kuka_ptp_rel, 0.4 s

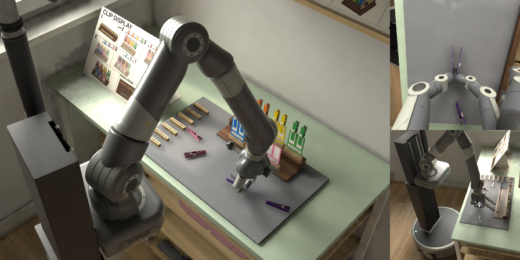R joints -18 38 -28 121 35 41 -71, 500 -13 41, -2 14 -99, 97 25 2, 3, tips 0 -15 175, 30 120 161, 0 11 176, -30 119 161. Torso joints 731. Base. Camera -231 -852 1361, 38 61 -69, 84 -54 0

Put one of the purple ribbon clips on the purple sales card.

PTP_REL {A1 -1.58, A2 -4.40, A3 -4.93, A4 -1.35, A5 -2.41, A6 11.09, A7 10.86}
GRIP(0.0)
SET_thumb({thumb_x 0.0, thumb_y -5.1, thumb_z 3.1})
SET_index({index_x 0.0, index_y -10.1, index_z 6.3})
SET_middle({middle_x 0.0, middle_y 8.1, middle_z 6.0})
SET_ring({ring_x 0.0, ring_y -10.4, ring_z 6.5})
